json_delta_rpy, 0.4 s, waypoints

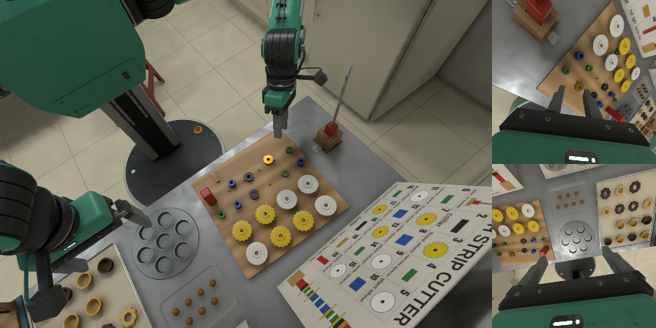R 603 -92 1047, 0 0 -100, 0 -100 0, 110. L 511 333 862, 32 -27 -91, 48 -78 40, 37. Camera 816 95 1457, -42 15 -90, 57 81 -13

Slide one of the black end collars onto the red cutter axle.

{"right": {"position": {"x": -0.1, "y": -0.1, "z": 0.0}, "rotation": {"roll": 0.1, "pitch": -0.1, "yaw": 0.0}}, "left": {"position": {"x": 29.1, "y": -90.0, "z": -17.0}, "rotation": {"roll": 18.7, "pitch": -15.2, "yaw": -15.4}}}
